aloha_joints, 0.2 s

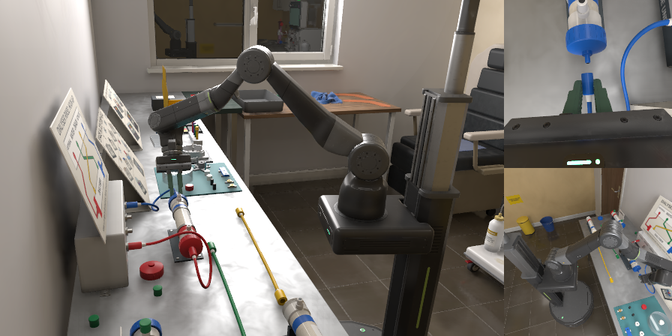R joints 13 60 55 28 81 56, 649 -87 76, -11 50 -86, 97 22 0, 16. Torso joints 506. Base. Camera 491 1222 663, -6 -93 -36, -100 6 3
[0.223, 1.050, 0.954, 0.488, 1.410, 0.977, 0.15, 0.506, 0.000, 0.000, 0.000]

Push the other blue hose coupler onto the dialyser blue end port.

[0.217, 1.048, 0.953, 0.489, 1.409, 0.982, 0.00, 0.506, 0.000, 0.000, 0.000]
